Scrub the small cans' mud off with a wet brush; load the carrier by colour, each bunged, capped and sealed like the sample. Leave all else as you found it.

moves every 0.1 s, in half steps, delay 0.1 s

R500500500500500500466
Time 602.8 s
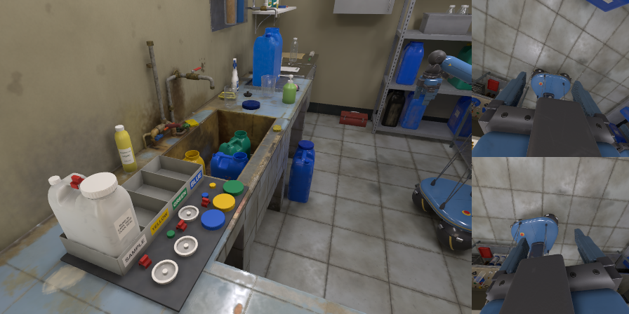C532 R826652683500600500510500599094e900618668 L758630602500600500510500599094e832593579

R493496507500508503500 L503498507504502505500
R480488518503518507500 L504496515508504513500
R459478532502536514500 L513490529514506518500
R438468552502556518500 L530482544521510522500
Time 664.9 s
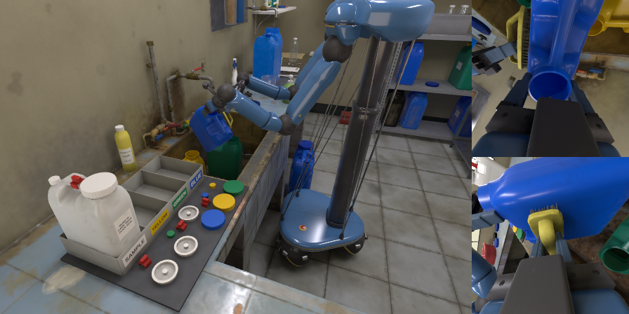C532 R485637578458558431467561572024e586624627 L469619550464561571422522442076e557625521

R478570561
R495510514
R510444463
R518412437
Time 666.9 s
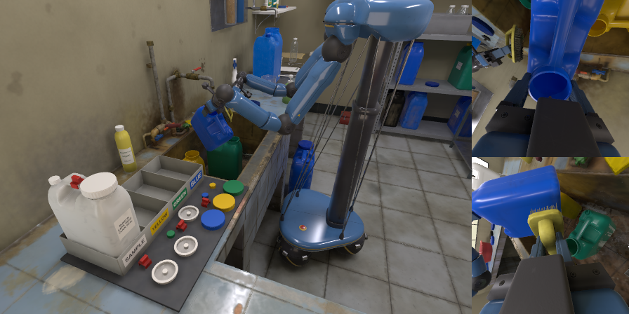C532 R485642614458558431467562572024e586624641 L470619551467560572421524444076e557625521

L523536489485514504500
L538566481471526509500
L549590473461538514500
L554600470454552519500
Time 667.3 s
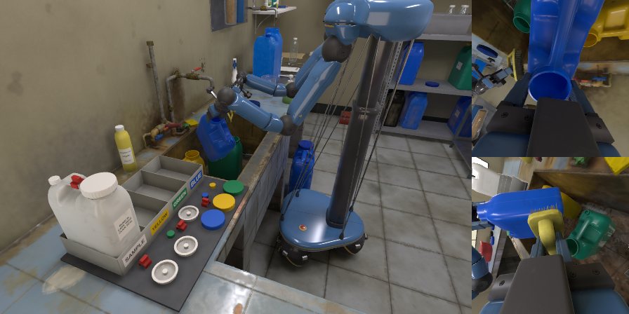C532 R485643614458558430467562572024e587624641 L476631548474571565412510453076e559627521

L551598470454562523500
L545588476457570526500
L537576480462574525500
L531568481466578523500
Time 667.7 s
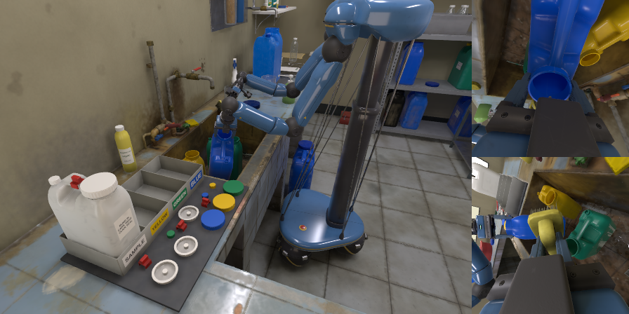C532 R485642614458558431467562572024e587624641 L486652541486588546401483501076e567630524

L527562480468582521500
L525552479472582519500
L524544478474584516500
L520538480475586511500
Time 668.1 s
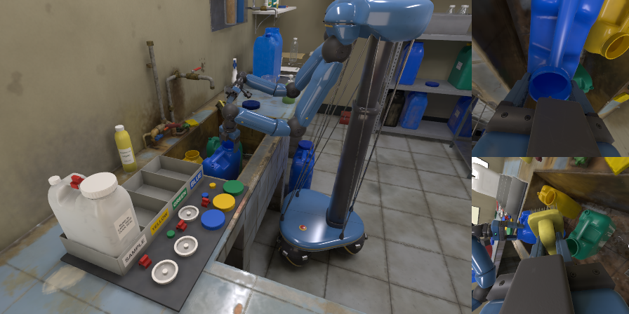C532 R485643614458558431467562572024e587624641 L491666537495595529426477563076e571632526

L515532479476588510500
L510524480481588509500
L507518480484588508500
L501514481487590508500
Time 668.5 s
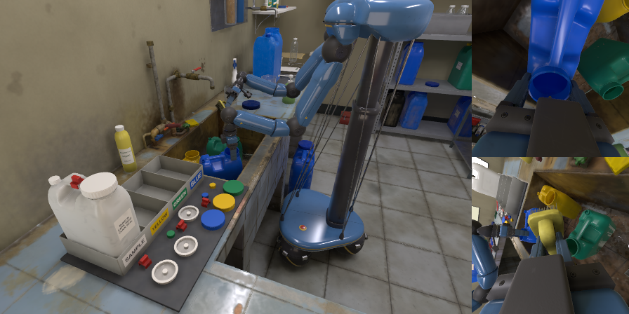C532 R485643614458558431467562572024e587624641 L494673532503599513483487598076e571632528

L499510484490590507500
L494506488491590506500
L489504492493588507500
L482504494495588506500
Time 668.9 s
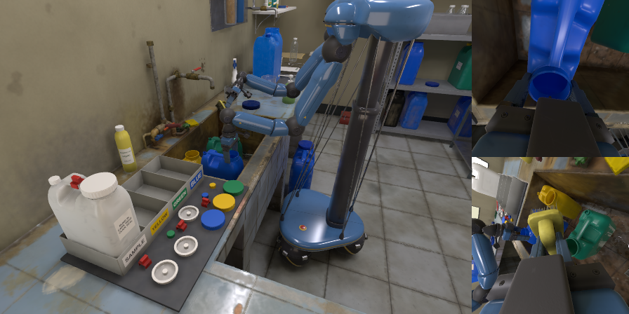C532 R485642614458558431467562572024e587624641 L493676529505600502551496586076e570632529

L478508496498588506500
L474516501499584504500
L472528505501576506500
L477540508502556504500
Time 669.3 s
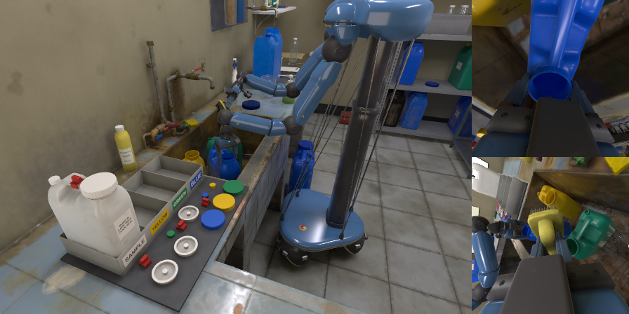C532 R485642614458558431467562572024e587624641 L488679529502600498593499537076e567631529

L485548507502534504500
L493544503503516502500
L500534500
L502520501
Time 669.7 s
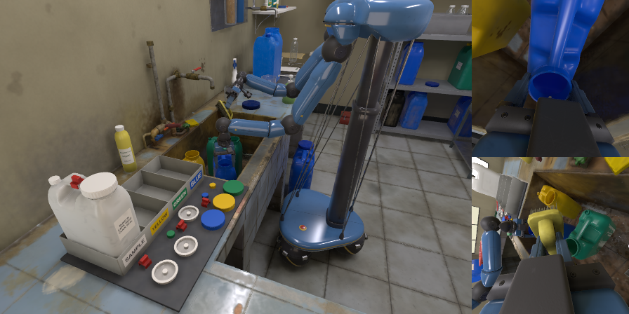C532 R485643614458558431467562572024e587624641 L485690530499600499599501515076e566630530

L502512501500500500518
L502504501
hold
hold
